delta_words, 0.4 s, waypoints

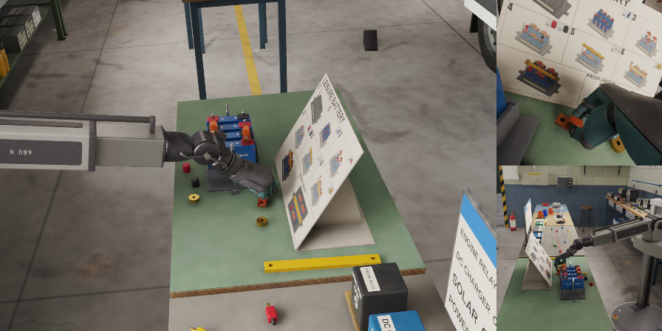R -7 916 1309, 13 94 30, 98 -8 -19, 10, tips 15 34 122, 24 59 122, 6 59 123, -8 30 73, -16 31 63. Base. Camera 949, -3 54 84, 100 5 0

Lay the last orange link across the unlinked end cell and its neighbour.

R right 10 up 60 away 40 cw 1 tipright 1 close 10t503525488i498489497m500487494r500498494l500499495 B500500500
